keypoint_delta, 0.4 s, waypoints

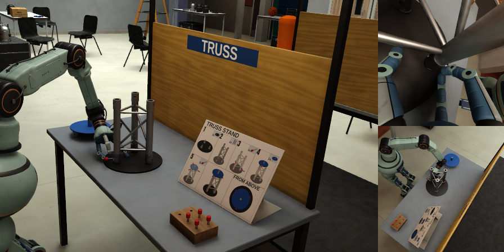R -302 729 1618, 42 59 -69, -75 -21 -63, 56, tips 0 -85 143, 7 4 142, -12 8 147. Base. Camera 1484, 2 33 94, 100 -6 0

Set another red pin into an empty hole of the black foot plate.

R495495506518505515481494484t500484493i522513504m499500500 B500500500
